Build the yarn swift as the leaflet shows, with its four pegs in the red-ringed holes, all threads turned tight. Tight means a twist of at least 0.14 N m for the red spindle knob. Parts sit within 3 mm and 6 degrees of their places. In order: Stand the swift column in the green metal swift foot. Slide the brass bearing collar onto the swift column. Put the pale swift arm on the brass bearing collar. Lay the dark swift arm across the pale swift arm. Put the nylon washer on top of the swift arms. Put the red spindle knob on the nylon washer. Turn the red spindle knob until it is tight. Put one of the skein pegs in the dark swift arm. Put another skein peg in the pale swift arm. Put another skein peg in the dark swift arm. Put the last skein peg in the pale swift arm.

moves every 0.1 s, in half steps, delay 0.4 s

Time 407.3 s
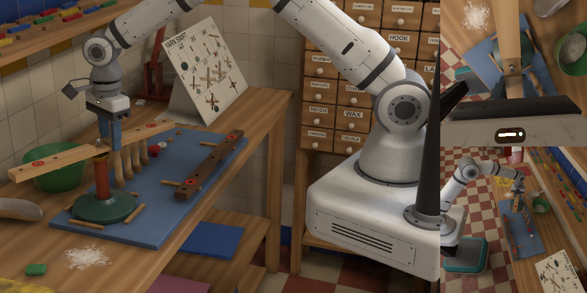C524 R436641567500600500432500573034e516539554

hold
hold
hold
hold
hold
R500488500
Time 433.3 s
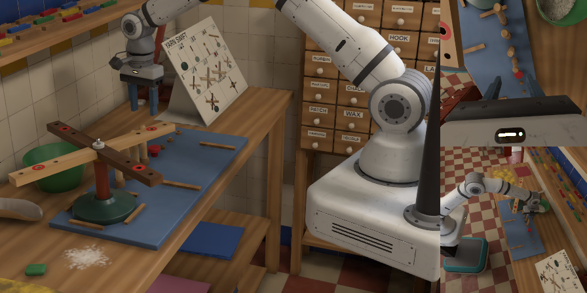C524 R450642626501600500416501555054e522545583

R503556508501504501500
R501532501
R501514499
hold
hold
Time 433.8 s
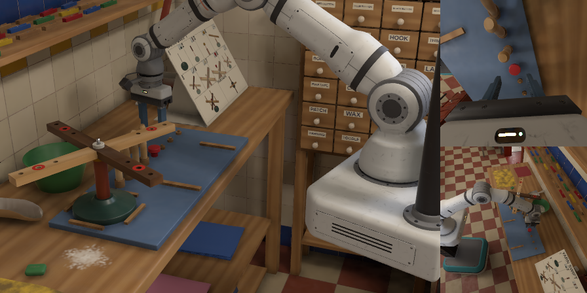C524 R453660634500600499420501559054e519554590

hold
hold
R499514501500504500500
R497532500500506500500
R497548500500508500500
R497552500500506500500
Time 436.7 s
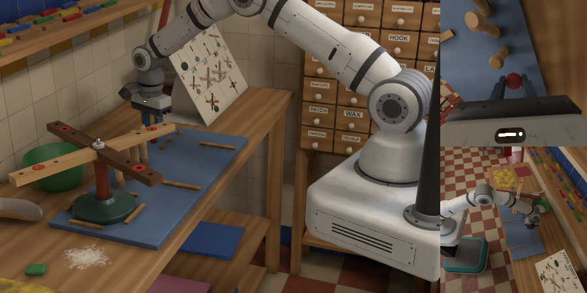C524 R452659634500600500421500561034e519554590

R489462473499468499500
R486470468500468500500
R486474462500466500500
R484478455500464500500
R482482452500462500500
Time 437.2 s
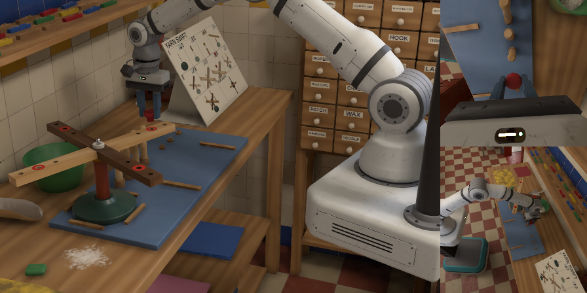C524 R450645630501600500406501534034e521547586

R480484448500462500500
R480486448499462499500
R480486448499462499500
R480486448499462501500
R481484447499462501500
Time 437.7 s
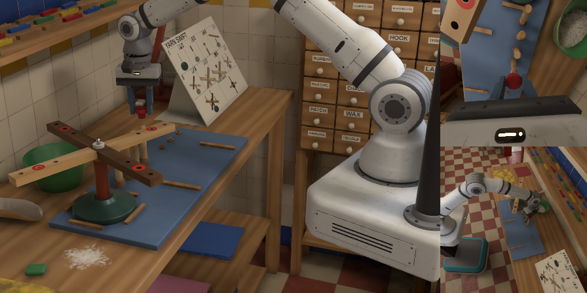C524 R446640618500600500400500502034e521544579

R481484447500460500500
R480486448500460500500
R480486448500462500500
R480486448500462500500
R480486448500462500500
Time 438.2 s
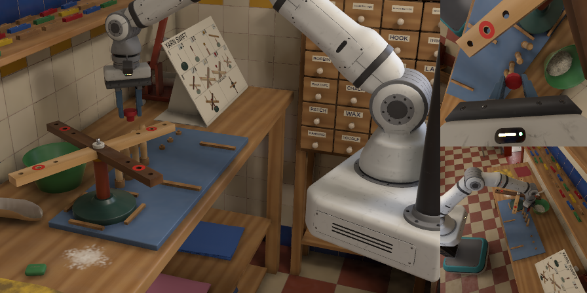C524 R441636605500600500406500466034e519542572

R480486448500462500500
R481486450500462500500
R480484448500460500500
R480484448500460500500
R480486448500462500500
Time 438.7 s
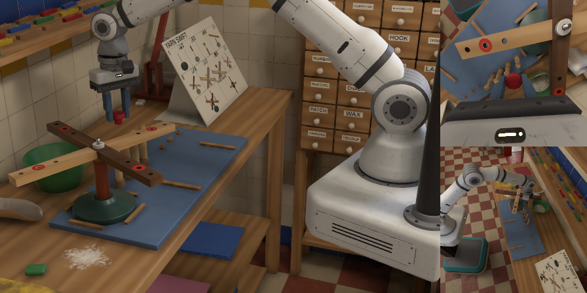C524 R435633591500600500423500436034e517541565

R480488448500462500500
R480486448500462500500
R480486448499460499500
R481486450499462499500
R483488451500464500500
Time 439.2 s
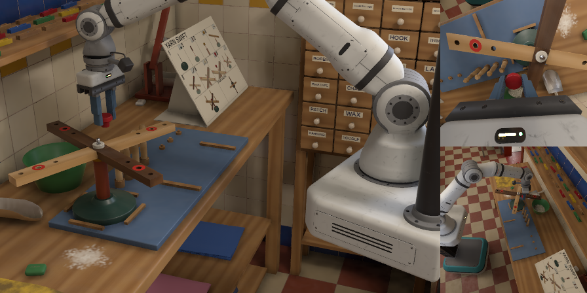C524 R430629577500600500451501413034e516541558

R483488457500470500500
R486490465499478501500
R491494478499486501500
R497496489
hold
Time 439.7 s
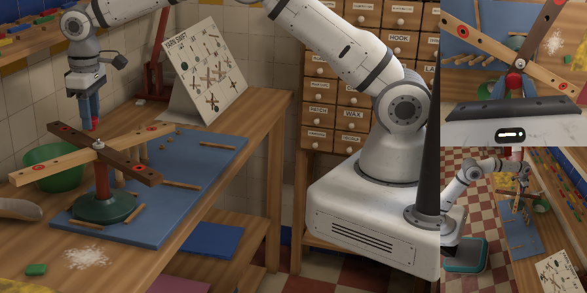C524 R425626564501600500483501402034e513543552

hold
hold
R514502500
R527504498
R530506498
R524510498
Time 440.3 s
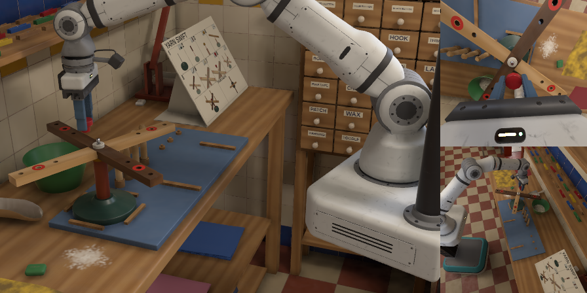C524 R423625561500600500489500401034e513543551

R514516500
R508520500
R503520500
R501518499
R500512500
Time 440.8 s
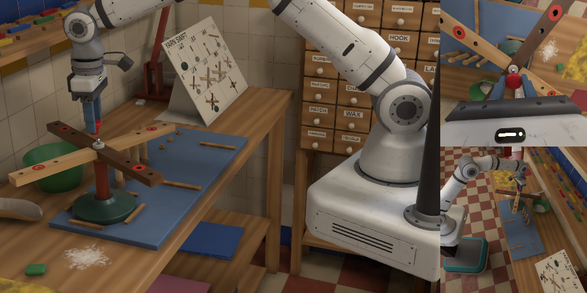C524 R429627561500600500489500401034e516539551

hold
hold
R500502500500546500500
R500502500500590500500
R500502500500610500500
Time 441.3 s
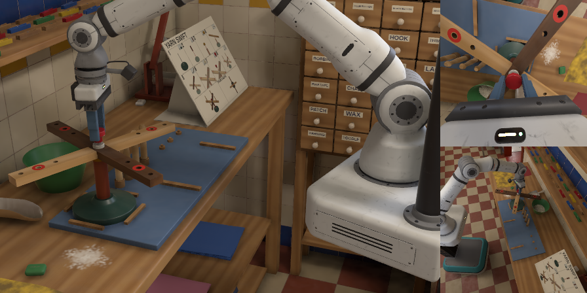C524 R430631561500600500489500401034e516539551

R500502500500612500500
R500502500500612500500
R500502500500612500500
R500502500500612500500
R500502500500612500500
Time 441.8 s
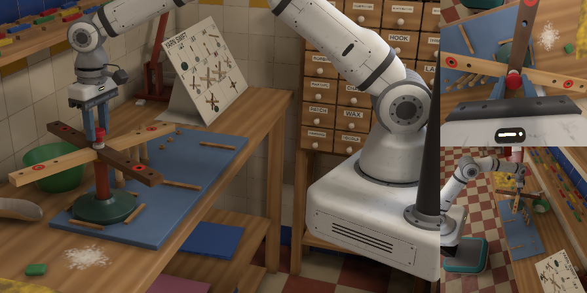C524 R430631561500600500433500426034e516539551

R499502501500612500500
R500502500500614500500
R500502500500614500500
R500502500500612500500
R500502500500612500500
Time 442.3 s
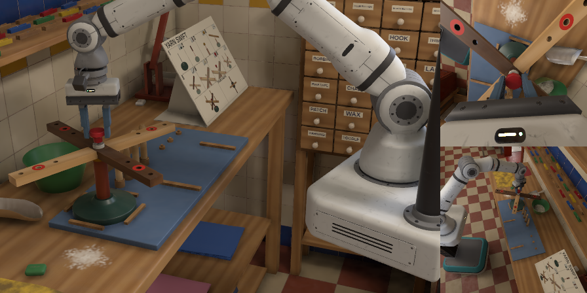C524 R430631561500600500402500519034e516540551

R500502500500604500500
R500502500500566500500
R500502500500526500500
hold
hold
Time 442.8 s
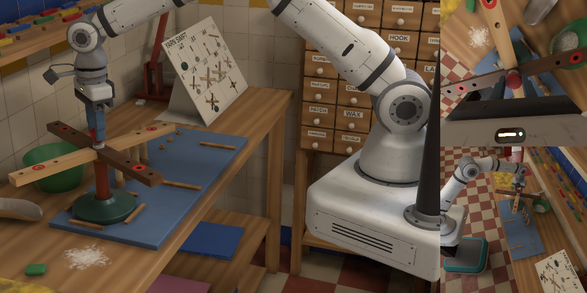C524 R430631561500600500465500594034e515540551

R500502500500498500511
hold
hold
hold
R500498500500492500500
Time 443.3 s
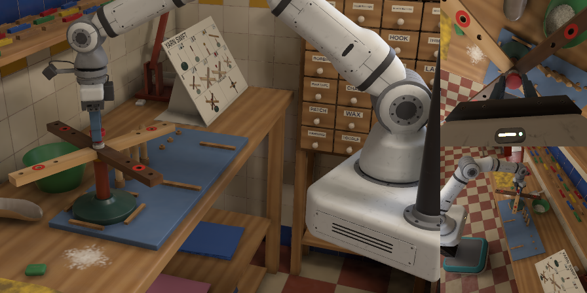C524 R430631561500600500485500599034e515540551

R500498500500456500500
R500498500500414500500
R500498500500394500500
R501500499500390500500
R501500499500390500500
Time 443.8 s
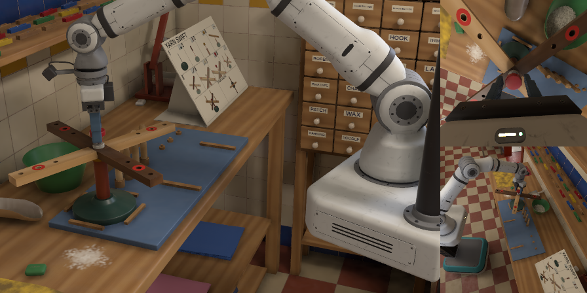C524 R429631561500600500472500596045e515540551

R500500500500390500500
R501498501500390500500
R501500501500390500500
R500500500500390500500
R500500500501390499500
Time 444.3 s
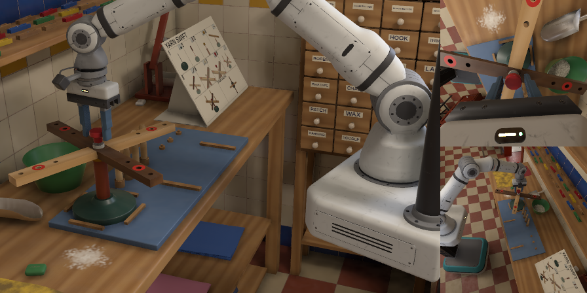C524 R430631561500600500404500529045e515540551

R501500499501390499500
R501500499500390500500
R500498500500388500500
R501498501500390500500
R500500500501390499500
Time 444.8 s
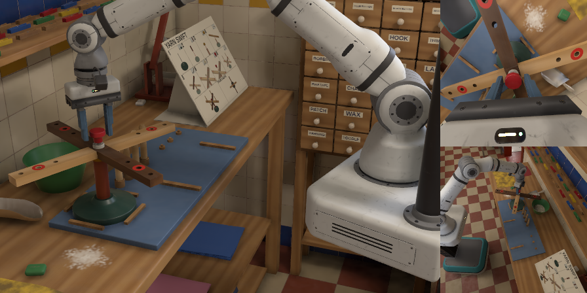C524 R430631561500600500424501435045e515540551

R500500500501390499500
R500500500500390500500
R501500501500390500500
R501498501500390500500
R501500499501390499500
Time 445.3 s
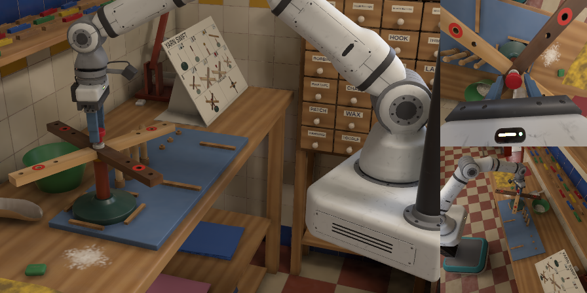C524 R430631561500600501515501401045e516540551

R500500500501390499500
R500500500500388500500
R500498500500390500500
R501498499500390500500
R501500499500390500500
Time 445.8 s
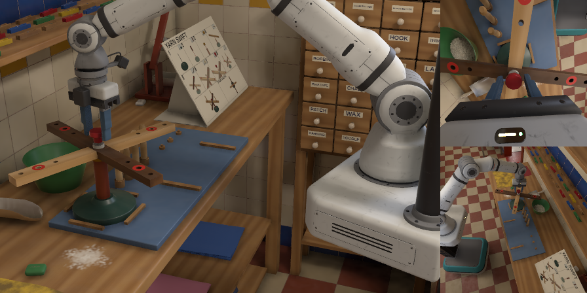C524 R430631561500600501592500460045e516540551

R500500500500390500500
R500500500500390500500
R500500500500396500500
R500500500500434500500
R500498500500476500500
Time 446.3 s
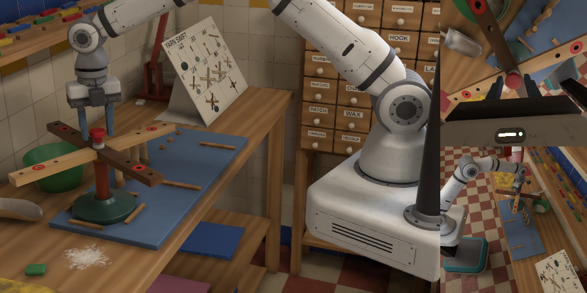C524 R430631561500600500588500548045e516539551

hold
R500500500500500500500
hold
R500500500500500500460
R501498499500500500460
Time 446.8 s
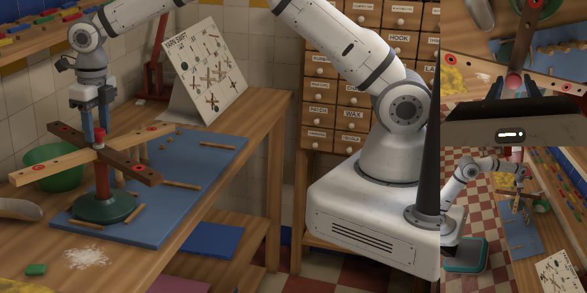C524 R430631561500600500546500589045e516539551

R501498499500500500460
R500500500500500500461
hold
R500500500
R500500500500508500500
R500500500500546500500
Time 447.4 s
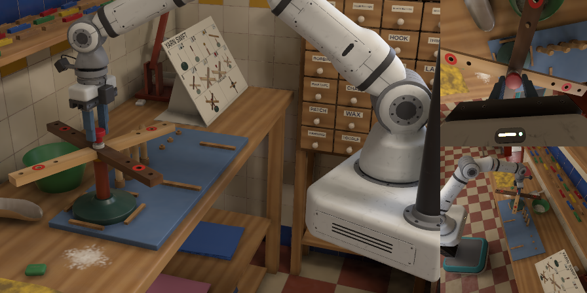C524 R430631561500600500545500589035e516539551

R500500500500586500500
R500500500500606500500
R500500500500610500500
R500500500500610500500
R500500500500610500500
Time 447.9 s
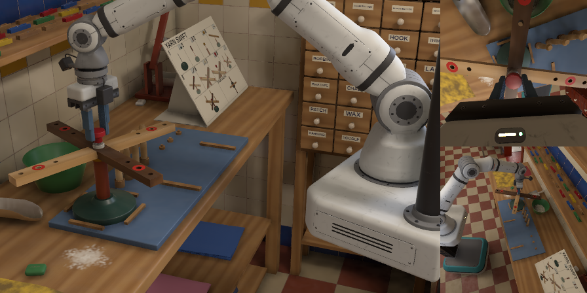C524 R430631561500600500571500570034e516539551

R500500500500610500500
R500500500500610500500
R501500501500610500500
R501500501500610500500
R501500501500610500500
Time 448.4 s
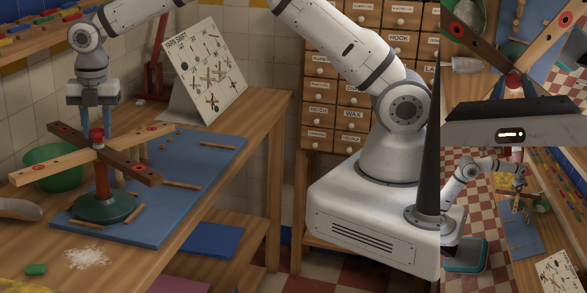C524 R430631561500600500598500478034e516539551

R501500501500610500500
R501500501500612500500
R501500501500612500500
R501500501500610500500
R500500500500610500500
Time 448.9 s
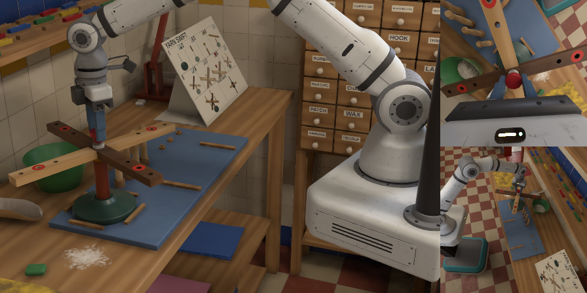C524 R430631561500600500534500406034e516540551

R500500500500610500500
R500500500500610500500
R500500500500610500500
R500500500500610500500
R500500500500612500500
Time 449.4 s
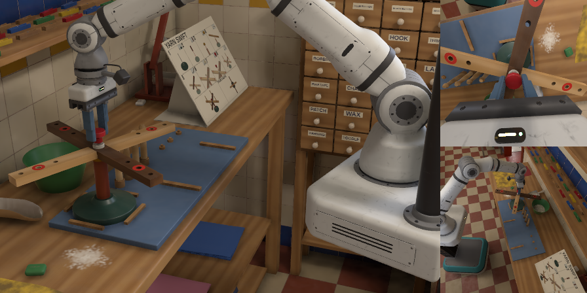C524 R430631561501600500438500422034e515540551

R500500500500612500500
R500500500500610500500
R500500500500610500500
R500500500500610500500
R500500500500610500500
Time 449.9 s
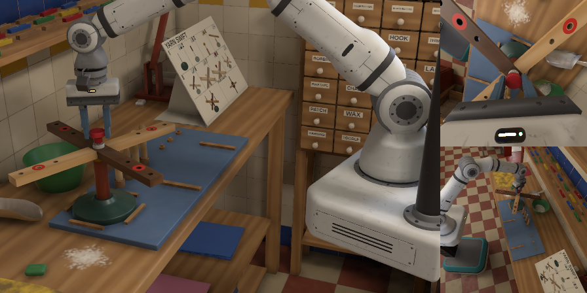C524 R430631561500600500401501511034e515540551

R500500500500610500500
R500500500500604500500
R500500500500566500500
hold
R500500500500504500500
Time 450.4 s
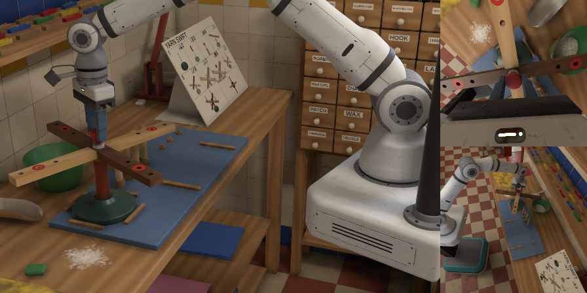C524 R430631561500600500456500590034e516540551

hold
hold
R500500500500500500511
hold
hold
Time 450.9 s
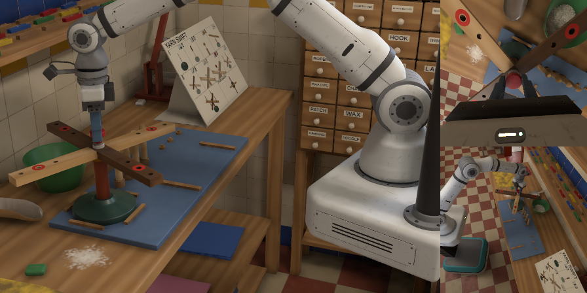C524 R430631561500600500484500599034e516540551

hold
R500500500500492500500
R500500500500454500500
R501500499500414500500
R501498499500394500500
R500498500500392500500
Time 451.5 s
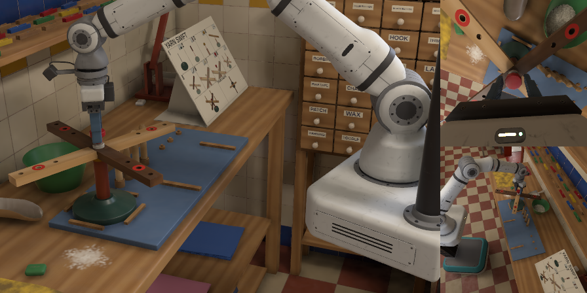C524 R430632561500600500482500598045e516540551

R500500500500390500500
R501500501500390500500
R501500501500390500500
R500498500500390500500
R500500500500390500500
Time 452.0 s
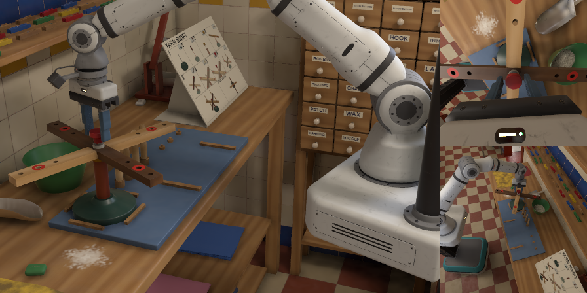C524 R430632561500600500412500548045e515540551

R500500500500390500500
R501500499501390499500
R501500499501390499500
R500500500500388500500
R500498500500388500500
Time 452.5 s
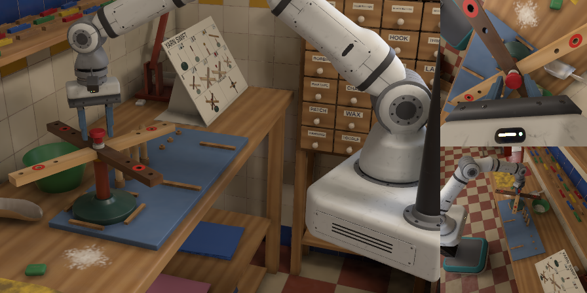C524 R430632561500600500413500451045e516540551

R500498500500390500500
R500500500500390500500
R500500500500390500500
R501500501501390499500
R500498500501390499500
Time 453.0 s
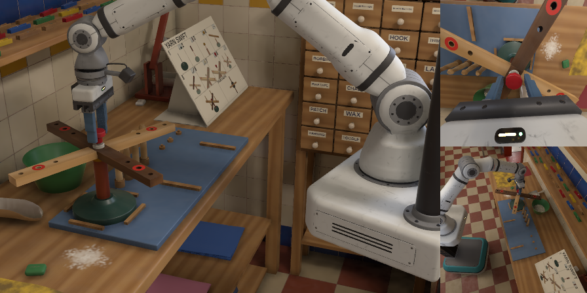C524 R430631561500600500496500400045e516540551

R500500500500390500500
R500500500500390500500
R500500500500390500500
R501498499500390500500
R500500500500390500500
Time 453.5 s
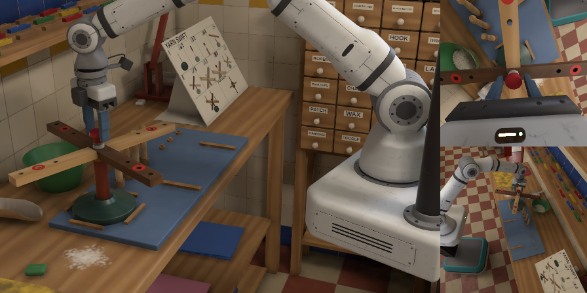C524 R430632561500600500582500443045e515540551

R500498500500390500500
R500500500500390500500
R500500500500390500500
R501500501500396500500
R501500499500434500500
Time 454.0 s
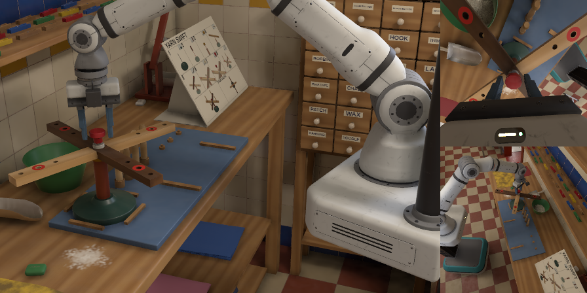C524 R430631561500600500592500539045e516540551

R501498499500476500500
R500498500500496500500
hold
hold
R501500499500500500460
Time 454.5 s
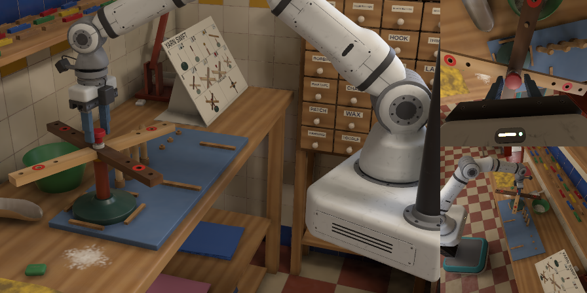C524 R430631561500600500545500589045e516539551

R501500499500500500460
R500500500500500500460
R500500500500500500464
R500500500500508500500
R500500500500546500500
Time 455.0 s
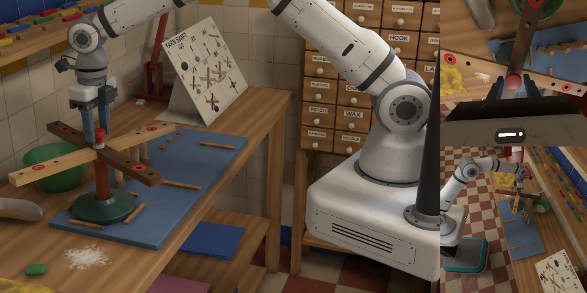C524 R430631561500600500545500589039e516539551

R500500500500586500500
R500500500500606500500
R500500500500610500500
R501500501500610500500
R501500501500610500500
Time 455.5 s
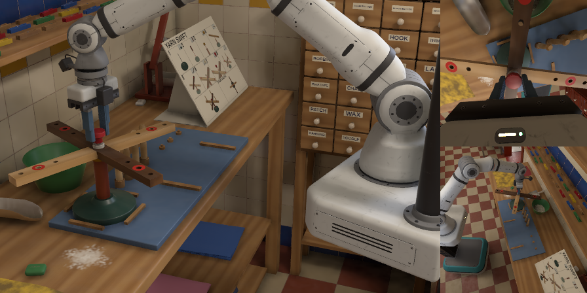C524 R430631561500600500571500571034e516540551

R501500501500610500500
R501500501500612500500
R501500501501612501500
R501500501501610501500
R501500501500610500500
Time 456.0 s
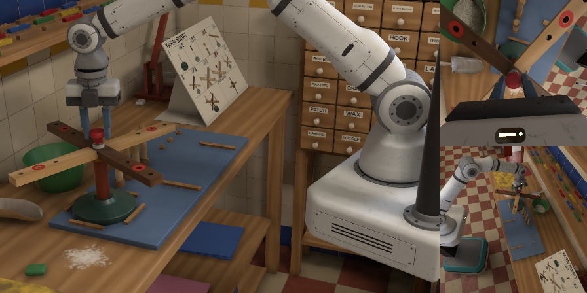C524 R430632561500600500598500478034e516540551

R501500501500610500500
R501500501500610500500
R501500501500610500500
R503500500500612500500
R503500500500612500500
